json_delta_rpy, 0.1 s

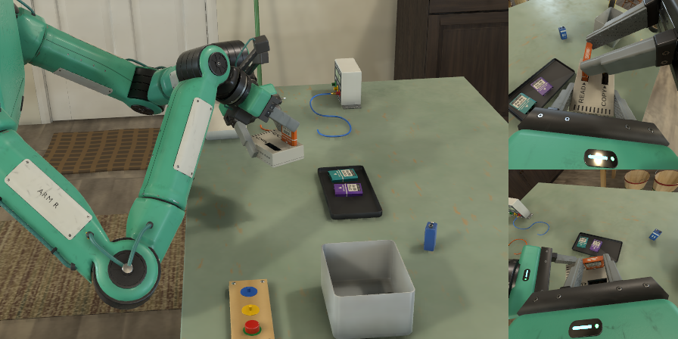R 643 -152 193, 72 26 -64, 35 -94 1, 39. L 620 -121 132, 27 -72 -63, -94 -35 -1, 70. Camera 383 -1443 727, 14 89 -43, 98 -17 -4

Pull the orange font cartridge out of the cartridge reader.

{"right": {"position": {"x": 0.2, "y": -0.1, "z": 2.7}, "grip": 0.00}, "left": {"grip": 0.54}}
